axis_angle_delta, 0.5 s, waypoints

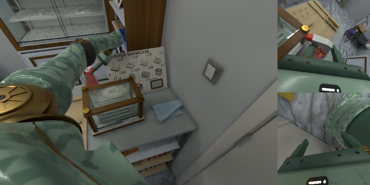R -9 -253 641, 1 0 -100, -32 95 -1, 110. L 325 668 1121, -77 26 -59, 9 95 30, 52. Base. Camera 87 57 1519, 51 49 -71, 69 -72 0

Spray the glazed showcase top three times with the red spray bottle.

right position: 0.0 0.0 0.0
left position: -0.1 -0.2 0.2; rotation: -0.59 0.01 -0.81 3.6; gripper: 4.9
base: 0.0 0.0 0.0
